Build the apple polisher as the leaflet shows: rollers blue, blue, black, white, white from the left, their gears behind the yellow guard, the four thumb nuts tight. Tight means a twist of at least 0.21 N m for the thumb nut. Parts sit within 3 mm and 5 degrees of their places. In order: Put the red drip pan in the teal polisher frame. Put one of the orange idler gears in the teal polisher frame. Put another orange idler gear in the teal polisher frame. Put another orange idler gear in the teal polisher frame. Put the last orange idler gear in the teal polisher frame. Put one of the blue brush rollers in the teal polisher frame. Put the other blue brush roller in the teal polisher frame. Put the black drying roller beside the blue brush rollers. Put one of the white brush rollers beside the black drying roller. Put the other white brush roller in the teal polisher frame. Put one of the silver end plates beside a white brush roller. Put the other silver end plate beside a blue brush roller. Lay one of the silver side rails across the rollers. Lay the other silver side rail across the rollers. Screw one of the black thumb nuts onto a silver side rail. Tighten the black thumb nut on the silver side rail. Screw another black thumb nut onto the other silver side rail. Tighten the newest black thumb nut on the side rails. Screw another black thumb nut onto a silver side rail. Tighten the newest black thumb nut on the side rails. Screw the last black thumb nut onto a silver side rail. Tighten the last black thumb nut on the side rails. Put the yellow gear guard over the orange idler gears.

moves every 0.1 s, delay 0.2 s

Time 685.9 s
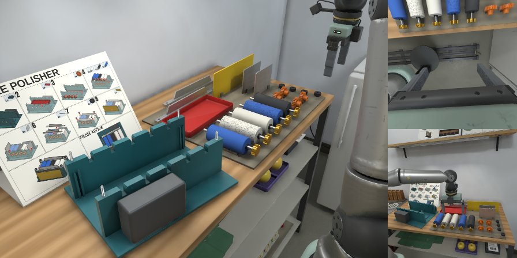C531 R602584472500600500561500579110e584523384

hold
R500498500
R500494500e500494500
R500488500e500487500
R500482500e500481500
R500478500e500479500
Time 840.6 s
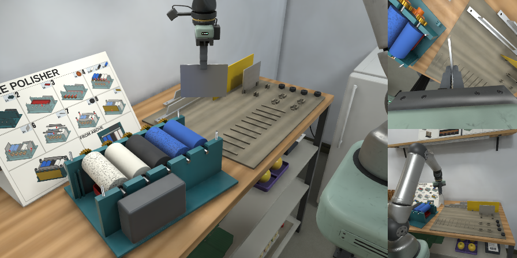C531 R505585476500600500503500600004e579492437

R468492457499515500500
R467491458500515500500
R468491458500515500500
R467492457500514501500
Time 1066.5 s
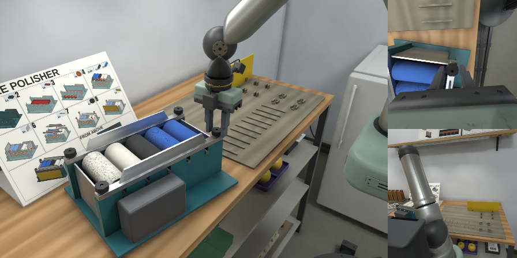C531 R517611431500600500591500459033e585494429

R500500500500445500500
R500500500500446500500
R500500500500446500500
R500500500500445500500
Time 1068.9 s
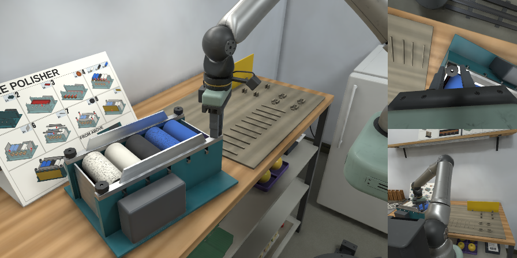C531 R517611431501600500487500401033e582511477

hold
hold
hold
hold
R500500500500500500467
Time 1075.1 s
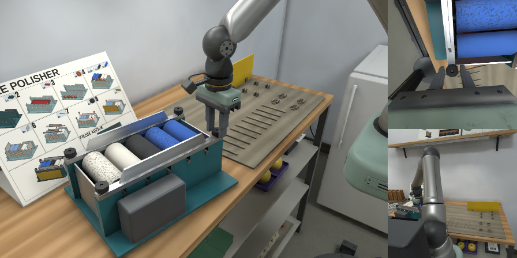C531 R517611431501600500419501559033e584499457

R500500500500446500500
R500500500500445500500
R500501500499445500500e498513523
R500500500499445500500
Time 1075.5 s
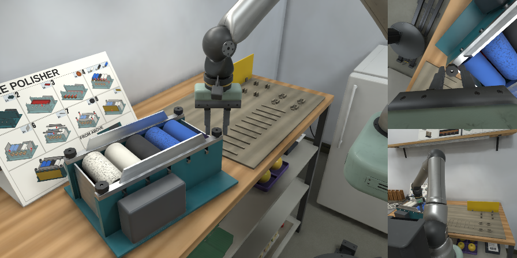C531 R517611431500600500402501479033e583502465

R500500501500445501500
R500500500500446501500
R500501500500446500500
R500501500500458500500
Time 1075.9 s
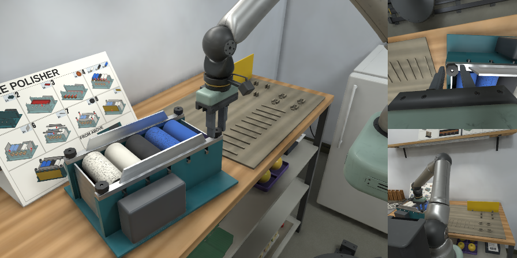C531 R517611431500600500450500413033e583508474

R500500499500480500500
R500499500500495500500
hold
R500500500
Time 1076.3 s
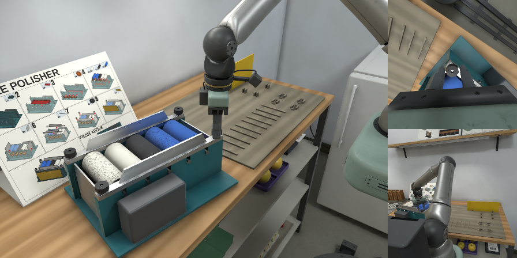C531 R517612431500600500497500400033e582511478

R500500500500500500467
hold
R500500500
hold
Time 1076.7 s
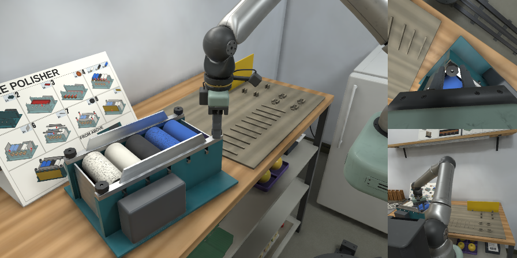C531 R517611431500600500497500400026e582511478

R500500500500512500500e499499499
R500500500500533500500
R500500500500547500500
R500500500500551500500
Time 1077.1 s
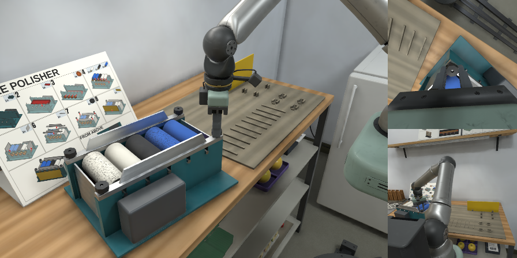C531 R517611431500600500483500401026e582510476

R500500500500551500500
R500500499500551500500
R500500499500551500500
R500500499500551499500
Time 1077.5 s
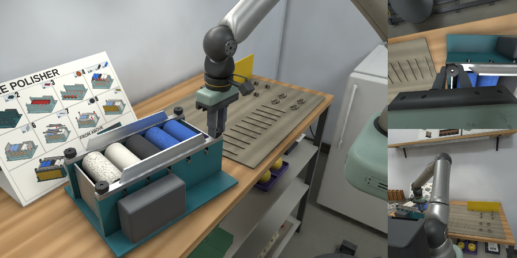C531 R517611431500600500419500441026e583504468

R500500499500551499500
R499500499500551500500
R499500499500551500500
R499500499500551500500
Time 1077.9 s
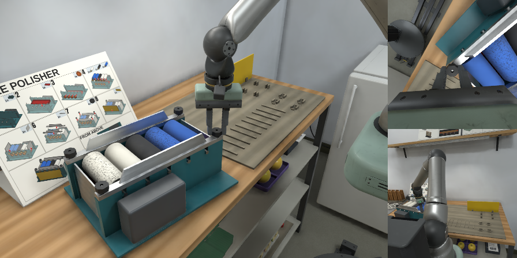C531 R517612431500600500401500515026e584499460

R499500499500551500500e500496485
R499500499500551500500
R499500499500551500500
R499500500500551500500
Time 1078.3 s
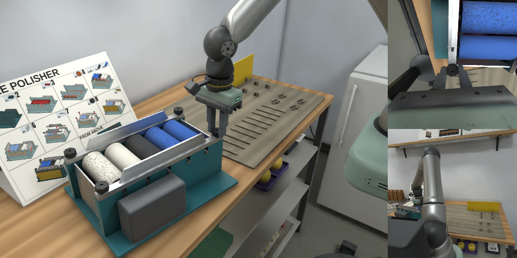C531 R517612431500600500440500580026e585497452

R499500500500551500500
R499500500500551500500
R499500500500551500500
R499500500500551500500
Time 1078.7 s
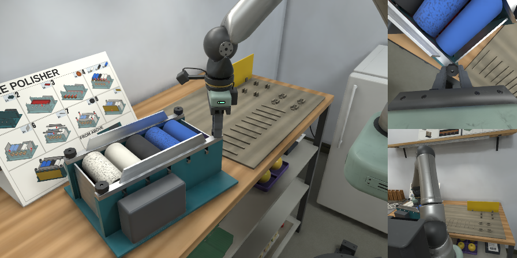C531 R517612431500600500514500599026e585495445

R499500500500552500500
R499500500500552500500
R499500500500551500500
R499500500500551500500
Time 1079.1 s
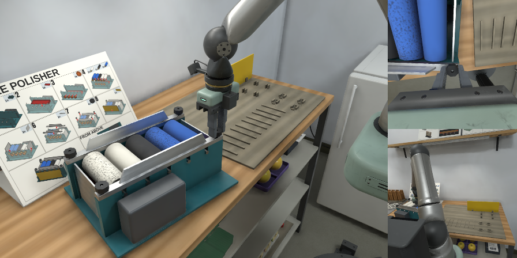C531 R517612431500600500580500560026e585494438

R499500500500551499500
R499500500500551499500
R499500500500551500500
R499500500500551500500
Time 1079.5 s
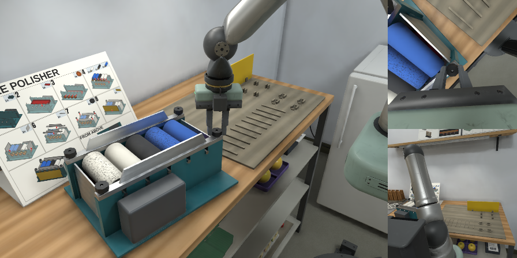C531 R517612431500600500599500487026e585494431

R500500500500540500500
R500500500500520500500
hold
hold
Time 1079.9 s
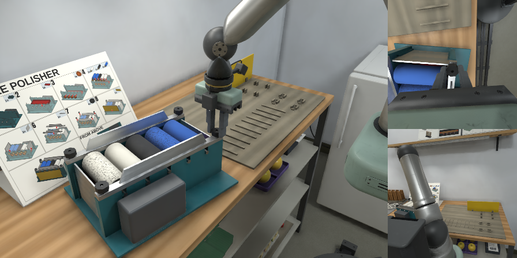C531 R517612431500600500572500431025e585494426

R500500500500501500515
R500500500500501500511
hold
hold
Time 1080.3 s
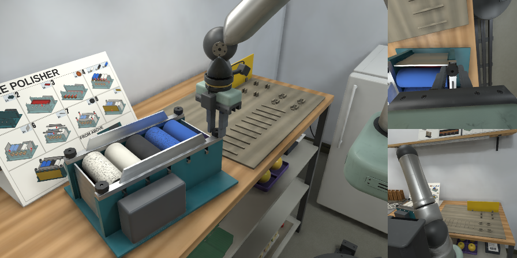C531 R517612431500600500571500429041e585494426

hold
hold
R500488501
R501477504
R504476518
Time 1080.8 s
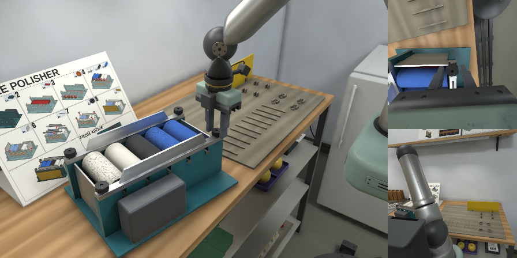C531 R517610431500600500570500429037e586493426

R506482534
R508487545
R510491549500499499500
R510494551
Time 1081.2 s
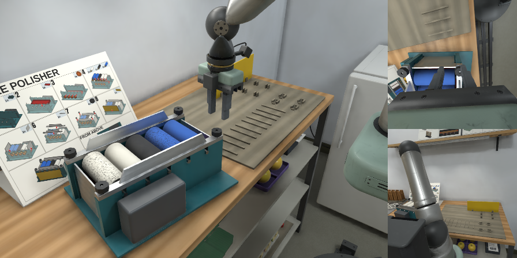C531 R519601444500600500570500429037e591490431

R510496552500499500504e504499523
R510497552500498500500
R510497551
R510498551501499500500
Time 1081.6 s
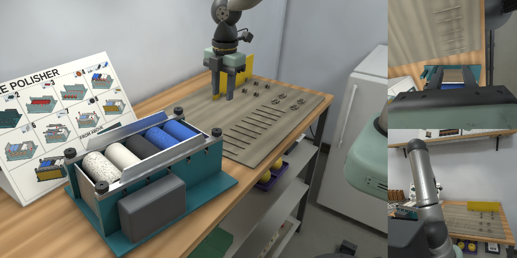C531 R523599467500600499572499431041e593489441

R510499551501498500500
R510499552500498500500
R510499552
R510499552500499500500
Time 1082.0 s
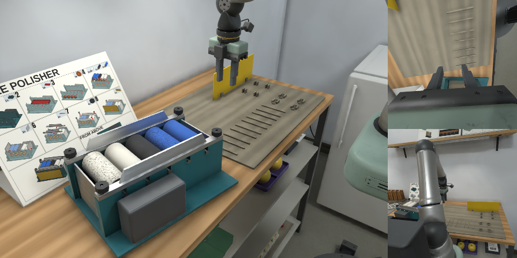C531 R527598489500600500574500433041e592491450

R510499551500498500500
R510500551501498500500
R510500551501498500500
R510501551500498500500
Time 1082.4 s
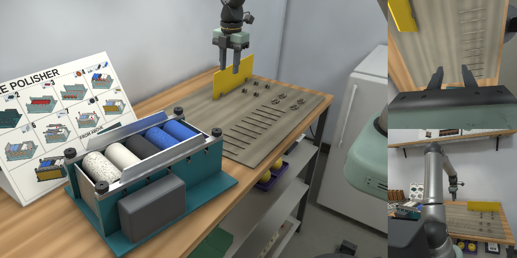C531 R532598512500600500576500434041e591495460

R510501552
R510501552500499500500
R510501551501498500500
R510502551
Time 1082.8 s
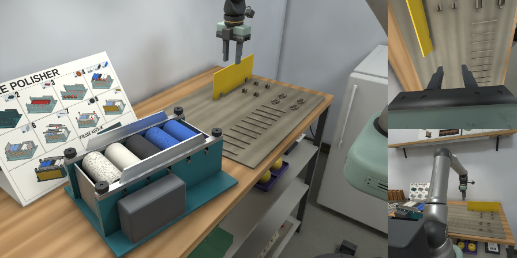C531 R536598535501600499577499436041e589502473

R510503551500499501500
R510504552500499501500
R510506551500499500500
R509509548
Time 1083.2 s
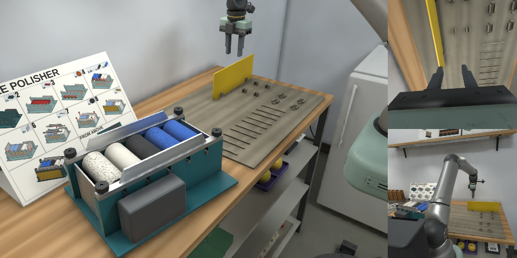C531 R540599557500600499578500438041e589512487

R508512543501499500500
R506517528
R503519512
R500512503
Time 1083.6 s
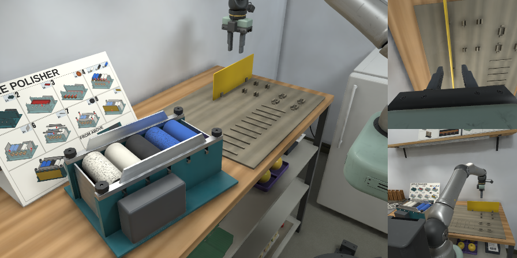C531 R544605575500600500579499439041e589527499

R500504501
hold
hold
R500508499
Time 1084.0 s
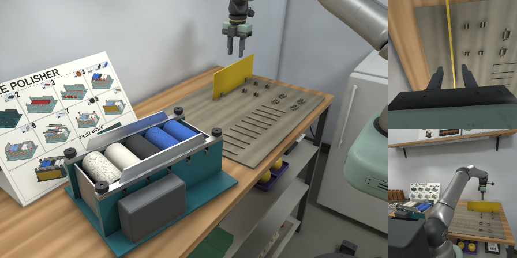C531 R544608576500600500579500439041e589528500

R500516499
R500521499
R500520499
R500518499
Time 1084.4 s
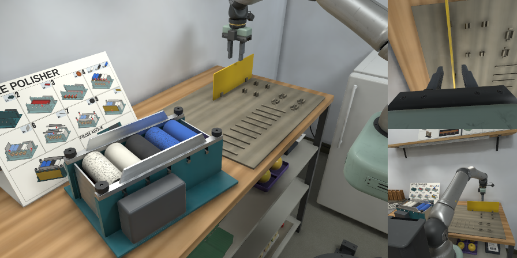C531 R544614576500600500579500439041e588530501

R500515500
R500509500
R500503500
hold
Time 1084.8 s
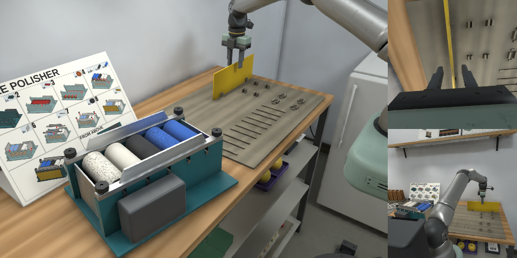C531 R544620576500600500579500439041e587533501

R500500500500500500460
hold
hold
hold
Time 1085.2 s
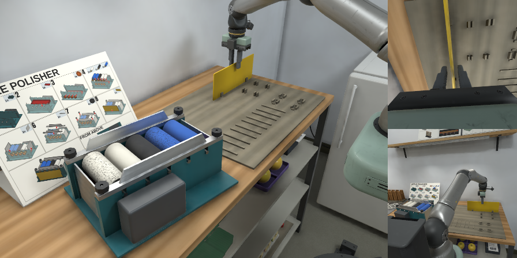C531 R544620575500600500579500439004e587533501

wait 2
R500489500
R499479499
R496472493
R490473485500501500500
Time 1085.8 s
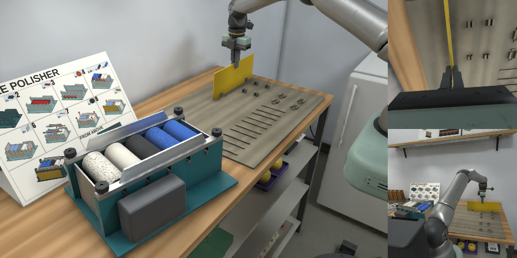C531 R544617576500600500579500439004e587531501

R482479474500502500500
R477488466500502500500
R474495462500502500500
R474500462500502500500
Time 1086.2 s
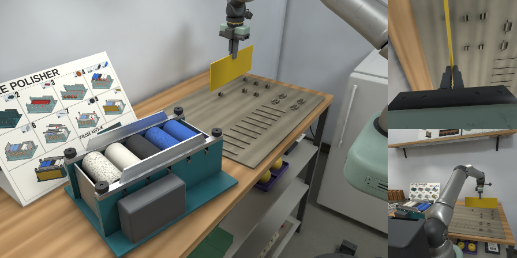C531 R538608567500600500578500437004e585522493

R476506464499502500500
R479511469
R486515480500501500500
R493516490
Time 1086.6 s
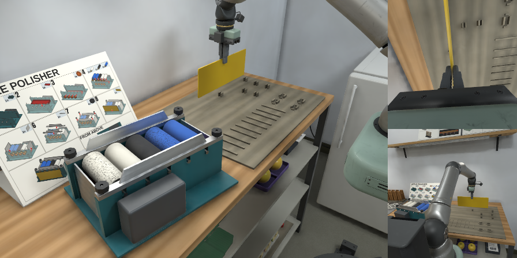C531 R527609551500600500576500435004e580519484

R498510496
hold
hold
hold
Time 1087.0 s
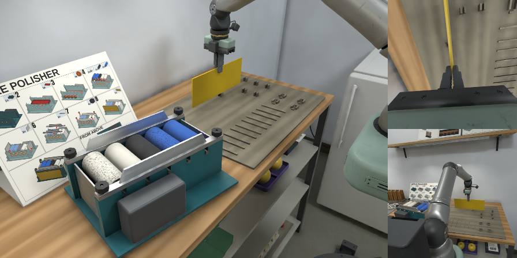C531 R525614547500600500576500434004e578520483

B500502500
B500509500
B500521500
B500535500
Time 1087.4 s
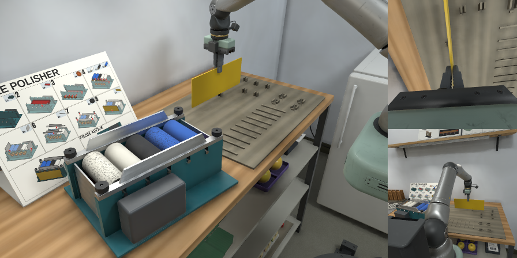C531 R524614546500600500576500435004e578520482

B500547500
B500555500
B500558500
B500557500
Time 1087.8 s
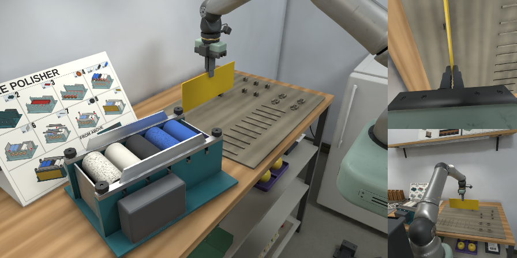C531 R512614531500600500576500435004e566520467

B500550500
B500540500
R501500501 B500527500
B500512500
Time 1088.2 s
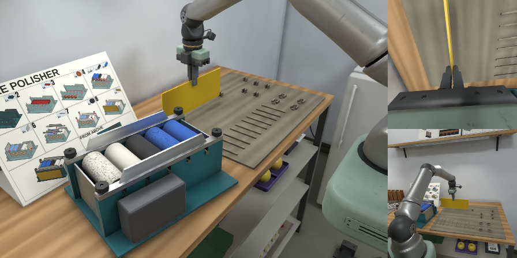C531 R498614513500600500576500435004e552520449

hold
hold
R496490493 B500501500
R490481485
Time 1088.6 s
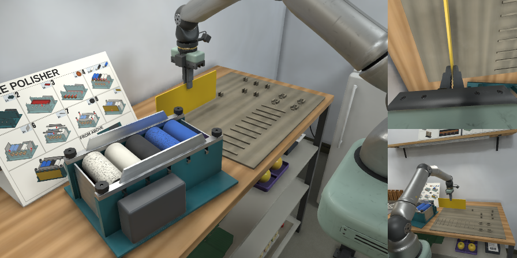C531 R497614511500600500576500434004e551520447

R483477475500501500500
R479479468500502500500
R475480462500502500500
R473483459500502500500
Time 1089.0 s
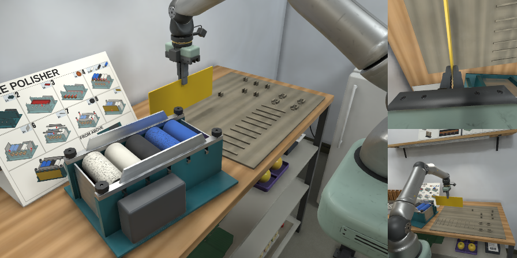C531 R490606500500600500575500433004e549515440

R472485459500503500500
R472486459500503500500
R472486459500503500500
R473487458500503500500
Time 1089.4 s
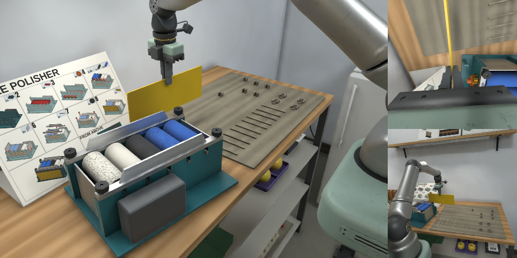C531 R478599482500600500572500430004e546512429

R473488458500503500500
R472489458
R471491458500502500500
R472493458500503500500
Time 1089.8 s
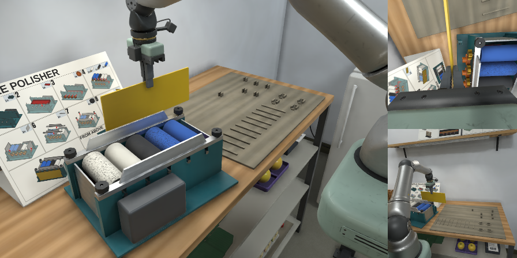C531 R466594463500600500569500427004e542512420

R473498460
R476504464499501500500
R484512476
R493516489
